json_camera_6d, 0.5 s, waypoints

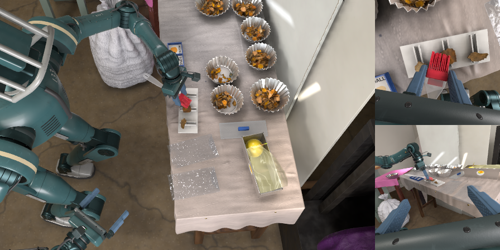R -236 239 1350, 60 -68 42, 80 51 -31, 110. L -25 -102 1633, 19 51 84, -43 81 -40, 40. Base. Camera 1471, 1 -44 -90
{"right": {"position": [-0.236, 0.239, 1.350], "rotation": [0.001, -0.523, -0.852, 0.799, 0.512, -0.314], "gripper": 0.110}, "left": {"position": [-0.025, -0.102, 1.633], "rotation": [0.884, 0.279, -0.374, -0.426, 0.811, -0.402], "gripper": 0.040}, "base": [0.000, 0.000, 0.000]}

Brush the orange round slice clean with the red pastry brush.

{"right": {"position": [-0.236, 0.239, 1.350], "rotation": [0.001, -0.523, -0.852, 0.799, 0.512, -0.314], "gripper": 0.110}, "left": {"position": [-0.040, -0.089, 1.627], "rotation": [0.883, 0.279, -0.377, -0.427, 0.811, -0.399], "gripper": 0.030}, "base": [0.000, 0.000, 0.000]}
